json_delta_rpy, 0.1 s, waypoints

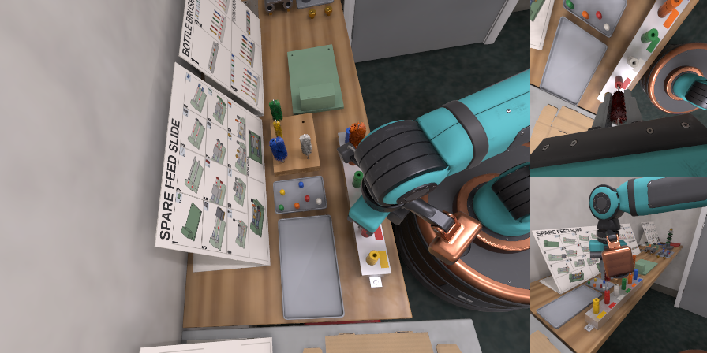R 561 -3 153, 0 -3 -100, -86 -50 1, 20. Camera 709 144 731, 3 -46 -89, -94 29 -18

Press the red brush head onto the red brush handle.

{"arm": {"position": {"x": -0.2, "y": -0.3, "z": -4.9}, "rotation": {"roll": -0.2, "pitch": -0.7, "yaw": 0.0}, "grip": 0.00}}
